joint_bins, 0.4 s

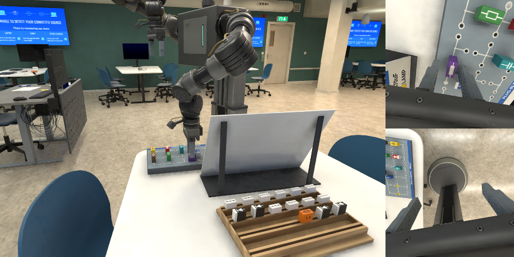R joints 119 14 -79 143 -76 31 -135, 300 -99 455, 0 0 -100, 0 -100 0, 110. L joints 68 48 -113 117 -60 -30 -47, 348 313 71, 0 0 -100, -35 -94 0, 36. Torso joints 831. Base. Camera 817 1072 479, -50 -80 -32, -85 53 0

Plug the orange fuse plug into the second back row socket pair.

128 128 128 128 128 129 128 255 150 138 137 90 122 170 91 84 127 128 128 128
